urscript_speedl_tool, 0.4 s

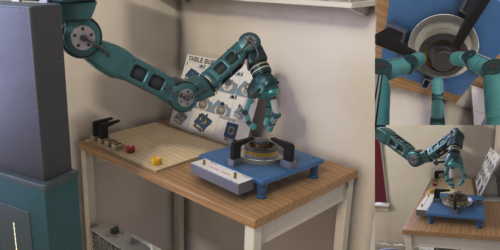R 230 471 1531, 3 100 2, -55 0 83, 40, tips 0 -28 153, 25 14 152, -25 14 152. Base. Camera 646, 0 29 96, 100 0 0

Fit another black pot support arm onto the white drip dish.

speedl(in_tool([0.073, 0.255, 0.020, 0.03, -0.02, -1.07]), a=5)
rq_move(185)
set_thumb([0.000, 0.000, 0.000])
set_index([0.000, 0.000, 0.000])
set_middle([0.000, 0.000, 0.000])
set_base([0.000, 0.000, 0.000])
